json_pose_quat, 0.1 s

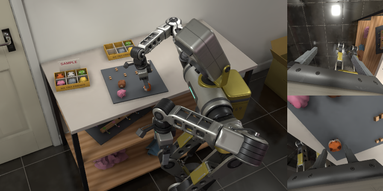R 233 -348 859, -24 4 -97, -17 -99 0, 52. L 317 250 1066, 0 0 -100, 0 -100 0, 110. Base. Camera 542 935 2028, -16 -70 -69, -98 21 1
{"right": {"position": [0.233, -0.348, 0.859], "rotation": [0.008, -0.989, 0.083, 0.120], "gripper": 0.052}, "left": {"position": [0.317, 0.250, 1.066], "rotation": [0.000, -1.000, 0.000, 0.000], "gripper": 0.110}, "base": [0.000, 0.000, 0.000]}

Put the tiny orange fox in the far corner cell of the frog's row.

{"right": {"position": [0.233, -0.348, 0.857], "rotation": [0.012, -0.989, 0.082, 0.118], "gripper": 0.030}}
